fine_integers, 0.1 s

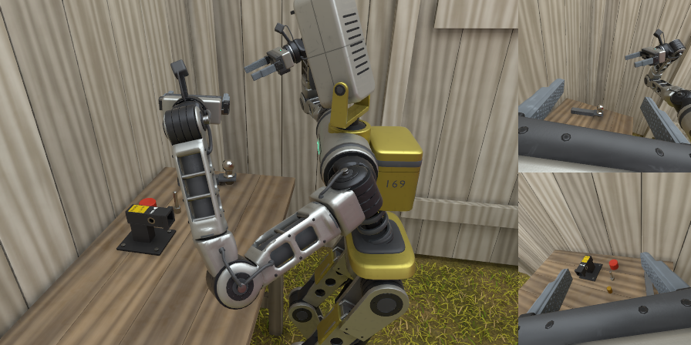R 310 -283 447, 88 30 -35, 32 -95 -2, 98. L 387 96 482, 13 -99 -7, -99 -12 -9, 110. Base. Camera 172 907 729, 9 -88 -47, -100 -9 -3
30996,-28274,44712,-24027,-3693,-16539,9836,38717,9576,48161,13165,-12656,13252,11000,0,0,0

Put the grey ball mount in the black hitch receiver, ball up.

33385,-28155,41077,-25155,-3648,-14513,9336,38724,9574,48159,13162,-12656,13251,11000,-15,0,-1
